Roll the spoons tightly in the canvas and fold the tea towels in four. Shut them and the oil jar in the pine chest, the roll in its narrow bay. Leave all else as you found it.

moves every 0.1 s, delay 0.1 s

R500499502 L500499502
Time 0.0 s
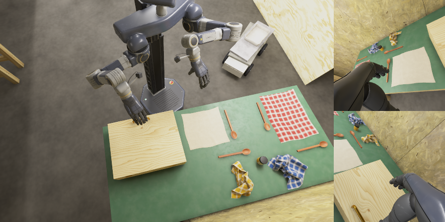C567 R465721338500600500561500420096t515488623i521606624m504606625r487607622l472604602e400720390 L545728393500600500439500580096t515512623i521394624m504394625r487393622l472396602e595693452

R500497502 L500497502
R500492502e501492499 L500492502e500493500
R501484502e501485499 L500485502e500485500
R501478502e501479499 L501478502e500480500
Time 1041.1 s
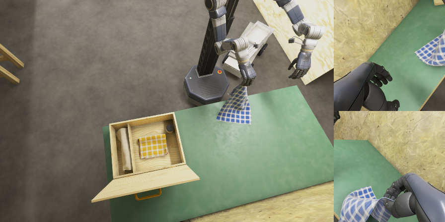C567 R621734393509598485548483414000t515542623i521557626m505554625r488550621l472552610e597745473 L693734411500600500509500600046t515484624i521423625m504423625r487422622l472420609e727723495

R490506484499502500500
R488508480498502499500
R487509479498502499500
R486509478499503499500
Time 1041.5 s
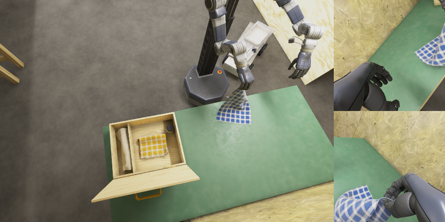C567 R618737386509598484546482413000t515542623i521557626m505554625r488550621l472552610e596745471 L693734411500600500509500600046t515484624i521423625m504423625r487422622l472420609e727723495

R486509478499503500500
R485509479498502500500
R485510481498502499500
R485511482498502499500
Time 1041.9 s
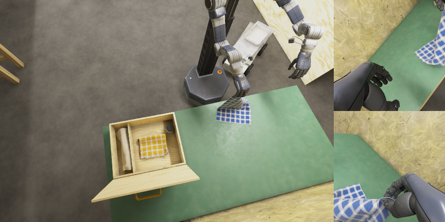C567 R611742375509598482542480412000t515542623i521557626m505554625r488550621l472552610e594743467 L693734411500600500509500600046t515484624i521423625m504423625r487422622l472420609e727723496

R484513483499502500500
R483514484499502500500
R482514485499502500500
R482515486499502499500
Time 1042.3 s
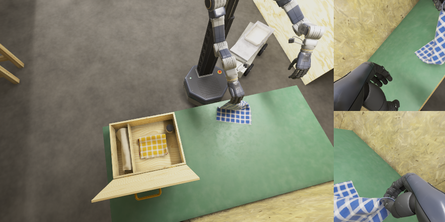C567 R605747368509598480540479411000t515542623i521557626m505554625r488550621l472552610e593743466 L693734411500600500509500600046t515484624i521423625m504423625r487422622l472420609e727723496

R482515487498502499500
R482515487498502500500e498498496
R481515487499502500500
R481515488499502500500
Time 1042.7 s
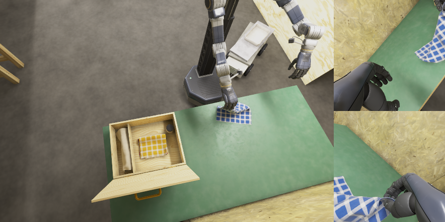C567 R597755361509597478537477410000t515542623i521557626m505554625r488550621l472552610e590742463 L693733411500600500509500600046t515484624i521423625m504423625r487422622l472420609e727723496

R480514491499502500500
R479513495499501499500
R477512499498501499500
R476512502
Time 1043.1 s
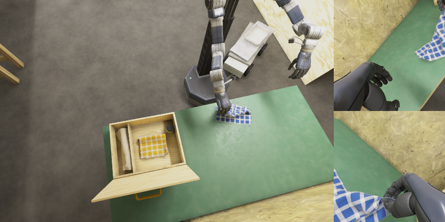C567 R588761357509597477534475409000t515542623i521557626m505554625r488550621l472552610e587743463 L693734411500600500509500600046t515484624i521423625m504423625r487422622l472420609e727723496

R475511504499500500500
R475511505499500500500
R475511506499500500500
R475511506499500500500
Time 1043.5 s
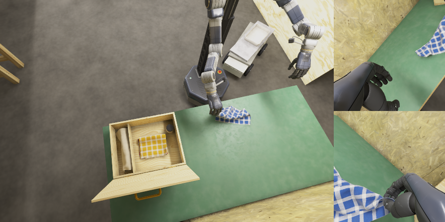C567 R577766358509596475534474410000t515542623i521557626m505554625r488550621l472552610e583744464 L693733411500600500509500600046t515484624i521423625m504423625r487422622l472420609e727723496

R475511508499500499500
R476510510499500499500
R478508513498499500500
R479507516498499500500
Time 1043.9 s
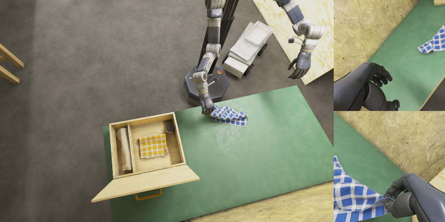C567 R568771361510596474534472410000t515542623i521557626m505554625r488550621l472552610e580746465 L693734411500600500509500600046t515484624i521423625m504423625r487422622l472420609e727723496

R480506519498499499500
R481506521497499499500
R481506521497499499500
R481506520498499499500
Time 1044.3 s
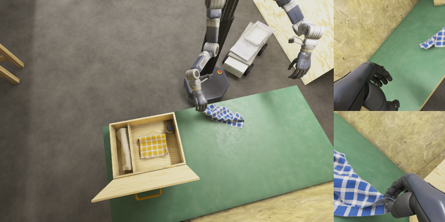C567 R559774368511595471535469412000t515542623i521557626m505554625r488550621l472552610e578749470 L693733411500600500509500600046t515484624i521423625m504423625r487422622l472420609e727723496

R485505517499499499500
R490503513499499499500
R495501507
hold
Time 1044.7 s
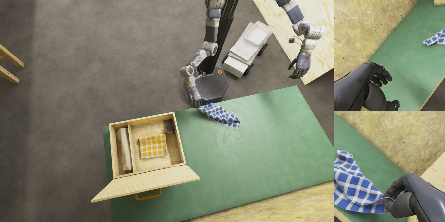C567 R553776375513594468536466413000t515542623i521557626m505554625r488550621l472552610e576751475 L693733411500600500509500600046t515484624i521423625m504423625r487422622l472420609e727723495

hold
hold
hold
hold
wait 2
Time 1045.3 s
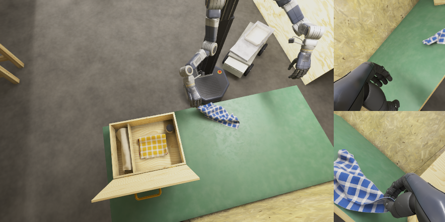C567 R552776375513594468536466413000t515542623i521557626m505554625r488550621l472552610e576751475 L693733411500600500509500600046t515484624i521423625m504423625r487422622l472420609e727723495

hold
hold
hold
hold
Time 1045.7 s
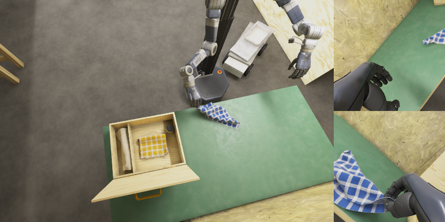C567 R552776375513594468536466413000t515542623i521557626m505554625r488550621l472552610e576751475 L693733411500600500509500600046t515484624i521423625m504423625r487422622l472420609e727723495

hold
hold
L492501500500501500500
L483503500499503500500
L472506499499505500500
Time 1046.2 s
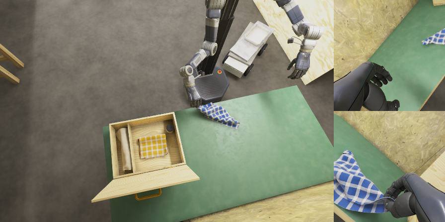C567 R552776375513594468536466413000t515542623i521557626m505554625r488550621l472552610e576751475 L691734411500600500511500599046t515484624i521423625m504423625r487422622l472420609e727723495

L465507498499507500500
L462507497499507500500
L462507497499507501500
L462508498499507501500e489501488
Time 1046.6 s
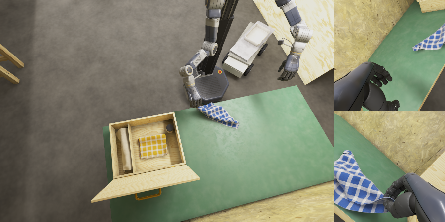C567 R552776375513594468536466413000t515542623i521557626m505554625r488550621l472552610e576751475 L674738409500600499521501598046t515484624i521423625m504423625r487422622l472420609e721725489

L462508498499507500500e489500487
R500499501 L463508498498507500500e488500487
L462508498498507501500
L462507498499507501500
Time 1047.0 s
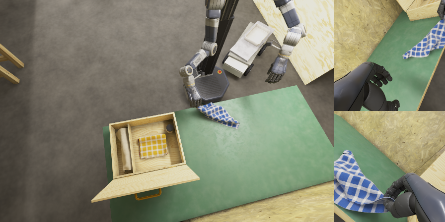C567 R552776375513594468536466413000t515542623i521557626m505554625r488550621l472552610e576751475 L659741407499600497531503595046t515484624i521423625m504423625r487422622l472420609e717725485

L462507497499507501500
L463508497499507500500
L464508498499507500500
L471505499499506501500
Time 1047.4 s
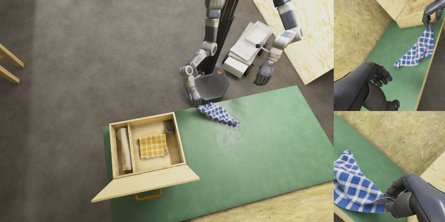C567 R552776375513594468536466413000t515542623i521557626m505554625r488550621l472552610e576751475 L643745406499600496541504591046t515484624i521423625m504423625r487422622l472420609e710725479

L480503500499504501500e492497493
L490502500
L497500501499501500500
hold
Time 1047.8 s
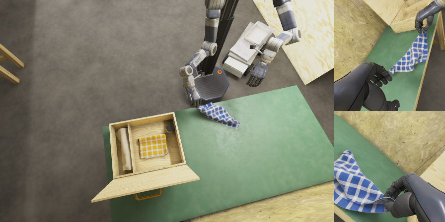C567 R552776375513594468536466413000t515542623i521557626m505554625r488550621l472552610e576751475 L635746405498600496545505589046t515484624i521423625m504423625r487422622l472420609e706724476

hold
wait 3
L502500502
hold
hold
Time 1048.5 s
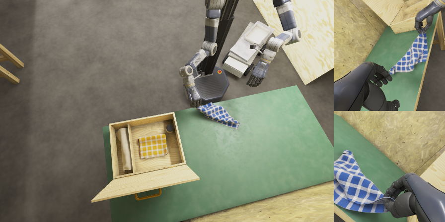C567 R552776375513594469536466413000t515542623i521557626m505554625r488550621l472552610e576751475 L635746405498600495545505589046t515484624i521423625m504423625r487422622l472420609e706725476

L500499501
hold
R501497501 L503500503500499502500
R502493501500502500500 L508502505501497504500
R503488501501504501500 L514505508502495507500
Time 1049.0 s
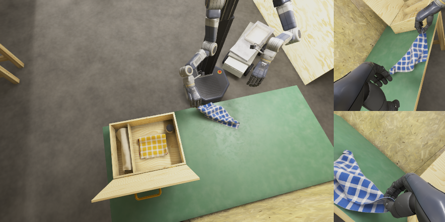C567 R552776375513594469536466413000t515542623i521557626m505554625r488550621l472552610e576751475 L636747405496600495544506589046t515484624i521423625m504423625r487422622l472420609e707726478

R505484501502505501500 L520507511502493510500
R506482500502506501500 L524508514502492512500
R506481500502506501500 L524508514502491513500
R505481500502506500500e507498495 L523509514502491513500e505521535
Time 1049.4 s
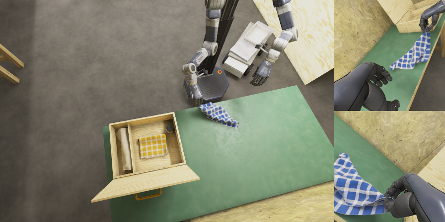C567 R554770375510595470530468410000t515542623i521557626m505554625r488550621l472552610e577751475 L643749409484599497535509593046t515484624i521423625m504423625r487422622l472420609e710733487

R504481500502506500500 L523509514503492512500
R504482500502506501500 L523509514503492512500
R505482499502506501500 L523509514502492512500
R504482500503506501500 L523510514502491512500
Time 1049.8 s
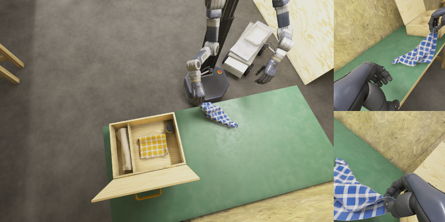C567 R555762375507596472522471407000t515542623i521557626m505554625r488550621l472552610e580750473 L652753415465594497521511597046t515484624i521423625m504423625r487422622l472420609e710742503

R504482500503506501500 L522510514503491513500
R503483500502507500500 L522510514503492513500
R502484500501507499500 L521510513502492512500
R501484500501507499500 L519510513501490511500
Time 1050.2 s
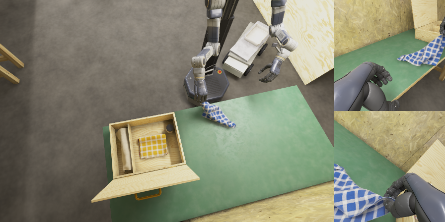C567 R557754374503597476511475404000t515542623i521557626m505554625r488550621l472552610e582748470 L662758421446584494504510599046t515484624i521423625m504423625r487422622l472420609e700751522

R500485500501507499500 L518511513500489510500
R500485500501507499500 L517512513499488509500
R500485500501507499500 L515511513498488508500
R499486500501507498500 L515511513498488508500
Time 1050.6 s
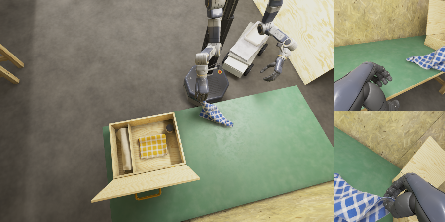C567 R557748374502597477500477403000t515542623i521557626m505554625r488550621l472552610e583746467 L670762426436575483485510598046t515484624i521423625m504423625r487422622l472420609e680756532

R499486500501507498500 L515512512498488509500
R499486500501507499500 L515512512498488509500
R499486500501507499500 L515512512498488509500e456493496
R499486500501507499500 L515512512499488509500e462491494
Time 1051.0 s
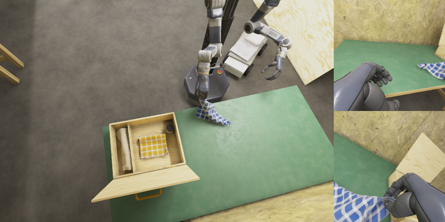C567 R557742373502598478489478403000t515542623i521557626m505554625r488550621l472552610e585744463 L676767430431565468466510593046t515484624i521423625m504423625r487422622l472420609e657754533

R499486500501508499500 L514512512499489509500e469491493
R499486500501508498500 L514513513498489508500e474491494
R500486500501507498500 L515512513498488508500
R499486500500507499500 L514512513498488509500
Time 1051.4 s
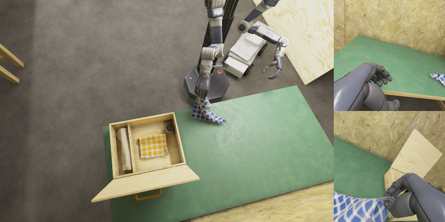C567 R556737373502598479479480404000t515542623i521557626m505554625r488550621l472552610e586742461 L681771434430556455451507587046t515484624i521423625m504423625r487422622l472420609e647751530

R499486500501507499500 L514512512498488509500
R499487500501506499500 L513511511499489508500
R500490500501505499500 L510508509499492506500
R500494501 L506505506499495504500
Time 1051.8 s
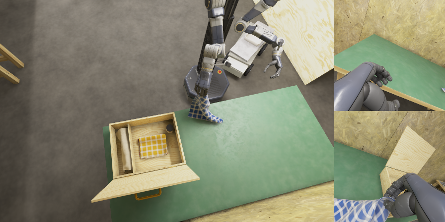C567 R556731372502598480468482407000t515542623i521557626m505554625r488550621l472552610e588738456 L688777439433544441434501575046t515484624i521423625m504423625r487422622l472420609e639747527

hold
hold
L500499501500500500500
hold
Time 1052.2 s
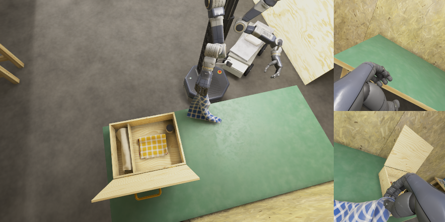C567 R556730372502598481467483407000t515542623i521557626m505554625r488550621l472552610e588737456 L689778439434542438432500573046t515484624i521423625m504423625r487422622l472420609e639747527

hold
R500497501 L500497501
R500491501e504491499 L500491501e499492498
R500484502e504483500 L500484501e500484498
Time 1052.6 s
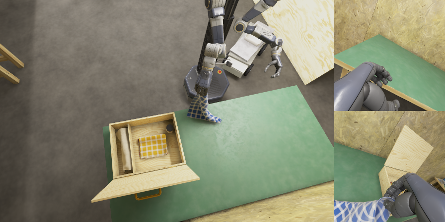C567 R556730372502598481467483407000t515542623i521557626m505554625r488550621l472552610e588737455 L689777439434542438432500573046t515484624i521423625m504423625r487422622l472420609e639747527

R501478502e501479500 L500479501e500479500
R501473502e500477498 L500475502e500479501
R500473501e500477497 L500474502e500479501
R500477501e500479499 L500478501e501480500
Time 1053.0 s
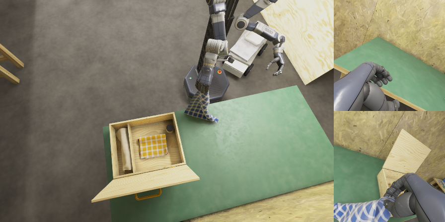C567 R556721372502598481467482407000t515542623i521557626m505554625r488550621l472552610e589728455 L689768439434542438432500573046t515484624i521423625m504423625r487422622l472420609e638739526

R500480501e500480500 L500480500e501480500
R501479501e501479500 L501479501e501480500
R501479501e501479500 L501479501e501480500
R500478501e500480500 L501479502e501480500
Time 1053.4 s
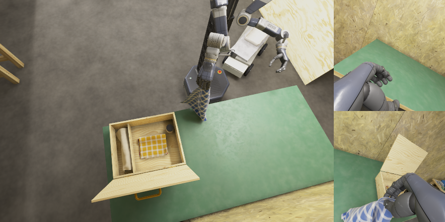C567 R556710372502598481467483407000t515542623i521557626m505554625r488550621l472552610e589717454 L689758439434542438432500573046t515484624i521423625m504423625r487422622l472420609e638728526

R500479502e500480501 L500480502e500480500
R500479502e500480501 L500480501e500480500
R500481501e500481501 L500481501e501480500
R500485501e500483503 L500485501e501480500
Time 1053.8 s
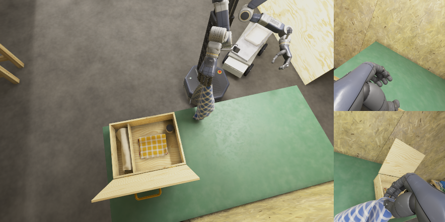C567 R556701372502598481467482407000t515542623i521557626m505554625r488550621l472552610e589708455 L689749439434542438432500573046t515484624i521423625m504423625r487422622l472420609e638719526

R501491502e500489504 L500492501e501487500
hold
R500499501
hold
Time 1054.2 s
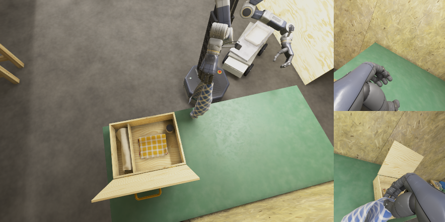C567 R556698372502598481467483407000t515542623i521557626m505554625r488550621l472552610e589705456 L689746439434542438432500573046t515484624i521423625m504423625r487422622l472420609e638715526

hold
hold
hold
hold
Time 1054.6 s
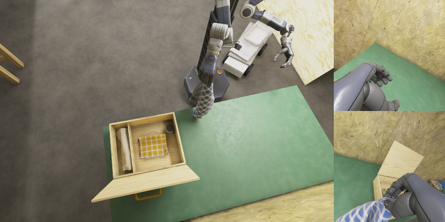C567 R556698372502598481467483407000t515542623i521557626m505554625r488550621l472552610e589705456 L689746439434542438432500573046t515484624i521423625m504423625r487422622l472420609e638715526

hold
hold
hold
R501499502
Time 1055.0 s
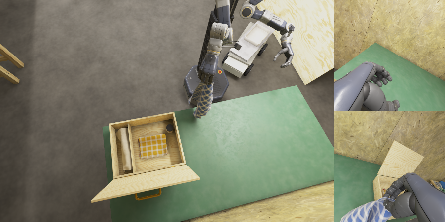C567 R556698372502598481467483407000t515542623i521557626m505554625r488550621l472552610e589705456 L689746439434542438432500573046t515484624i521423625m504423625r487422622l472420609e638715526

B500500499
R502499501 B501500498
R503499501 B501501497
R504499501 B502501496
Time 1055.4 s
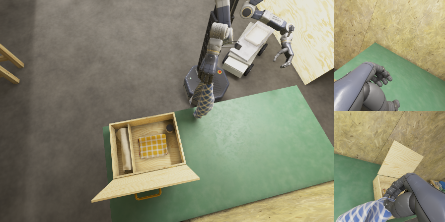C567 R556698372502598481467483407000t515542623i521557626m505554625r488550621l472552610e589705456 L689746439433542439432500573046t515484624i521423625m504423625r487422622l472420609e638715526

R504499501500499500500 B502501495
R505499501 B502501495
R505499500499499500500 B502502494
R506499501499498500500 B503502493
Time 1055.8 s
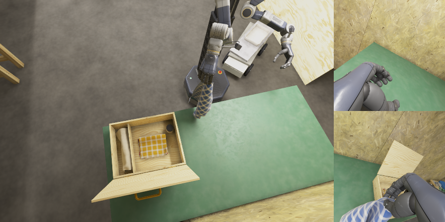C567 R556698372502598481466483407000t515542623i521557626m505554625r488550621l472552610e589706456 L688746437433542440433500574046t515484624i521423625m504423625r487422622l472420609e639715525

R507499501500498500500 B504502492
R508499500500498500500 B504502491
R508499500500498500500 B504502490
R509499500500498500500 B504502489
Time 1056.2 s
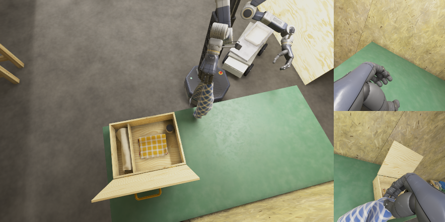C567 R556698372502598480467482407000t515542623i521557626m505554625r488550621l472552610e589706456 L687746434431542441435500576046t515484624i521423625m504423625r487422622l472420609e640715523

R509499501500498500500 B505502488
R509499501500498500500 B505502488
R510499500500497500500 B505503487
R511499500500497500500 B505503486
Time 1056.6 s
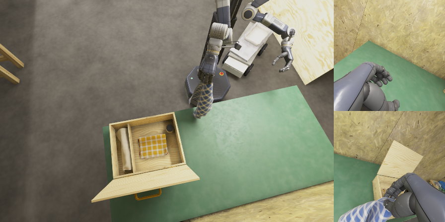C567 R555698372502598480466482408000t515542623i521557626m505554625r488550621l472552610e588706456 L684746430429542444438500578046t515484624i521423625m504423625r487422622l472420609e641715520

R512499500500497500500 B506503485
R513499500500497499500 B507503485
R513499500500497499500 B507504484
R514499499500497500500 B507504483
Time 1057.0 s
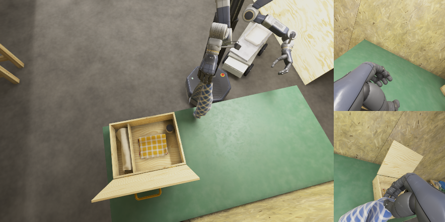C567 R555698372502598481466482407000t515542623i521557626m505554625r488550621l472552610e588706455 L682746426427542447441500581046t515484624i521423625m504423625r487422622l472420609e642715518

R514499500500497500500 B507504483
R514499500500497500500 B507504482
R514499500500496500500 B507504481
R515499500500496500500 B508504481
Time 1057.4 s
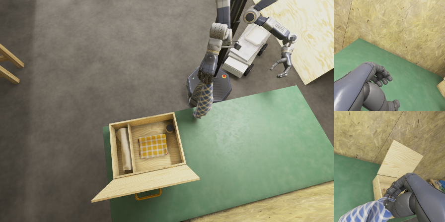C567 R555698372502598481466483408000t515542623i521557626m505554625r488550621l472552610e587706455 L678746419424542451446500584046t515484624i521423625m504423625r487422622l472420609e644715513

R516499500499496500500 B508504481
R517499499499496500500 B508504480
R517499499500496500500 B508504479
R517499499500496500500 B509504478
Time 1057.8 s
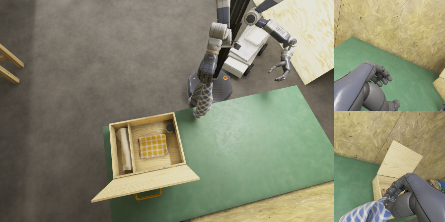C567 R555698372502598480466482408000t515542623i521557626m505554625r488550621l472552610e587707455 L674746413421542455451500587046t515484624i521423625m504423625r487422622l472420609e645715510

R517499499500496500500 B509505478
R517500499500496500500 B509505478
R518500499500495500500 B509505477
R519499500500495500500 B510505477
